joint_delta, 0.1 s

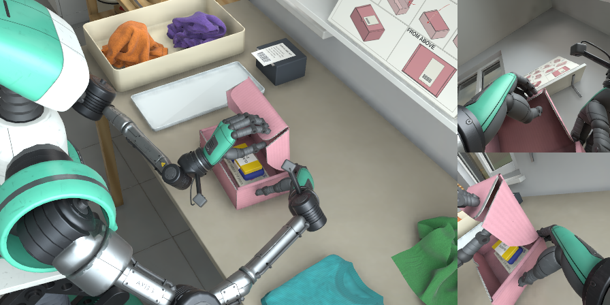R joints 44 28 -33 78 89 -58 8, 571 -45 839, -32 75 -58, 93 37 -3, 96, tips 15 -12 123, 21 106 124, 4 106 126, -12 107 122, -28 105 102. L joints 49 28 -81 104 -80 -73 108, 545 -11 960, 99 -12 -12, -12 0 -99, 31, tips 15 -26 124, 20 -70 125, 4 -72 126, -13 -70 122, -28 -68 110. Torso joints 219. Base. Camera 57 -855 1871, 31 64 -70, 91 -42 1

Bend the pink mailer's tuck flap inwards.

R500500500499500500499500t500500500i500500500m500500500l500499500 L496501506513520506486503t499501500i501496499m500500497r501497499l500497499 B500500500
